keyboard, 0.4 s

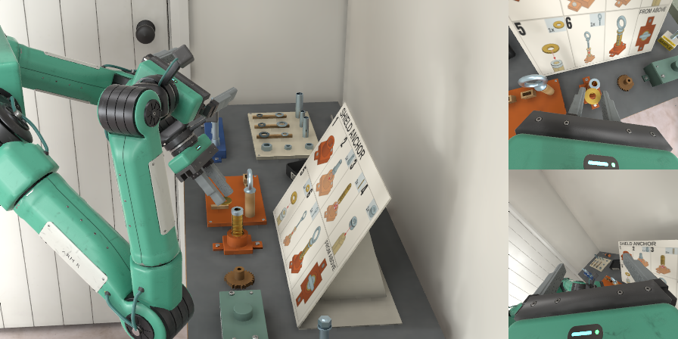R -87 496 1320, 45 7 89, 80 42 -43, 110. L -64 833 1523, 61 76 -24, -37 -1 -93, 30. Camera 951, 0 45 89, 100 0 0

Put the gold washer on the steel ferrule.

L> d7 f1 s3 x6
